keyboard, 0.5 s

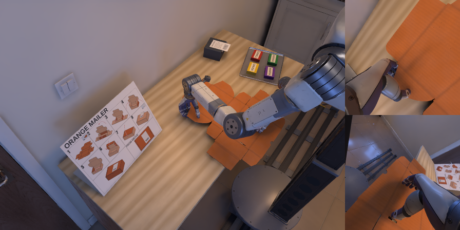R 457 1076 796, -15 98 11, -57 0 -82, 89, tips 15 -5 124, 21 98 125, 4 100 125, -12 99 122, -27 97 106. L 111 1071 849, 34 84 -43, 52 -55 -66, 47, tips 15 -16 124, 21 -78 126, 4 -78 125, -12 -78 122, -27 -80 109. Base. Camera 1103, 0 78 62, 100 0 0

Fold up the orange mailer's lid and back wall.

R> a34 f17 w20 i4 q2 j6 x1
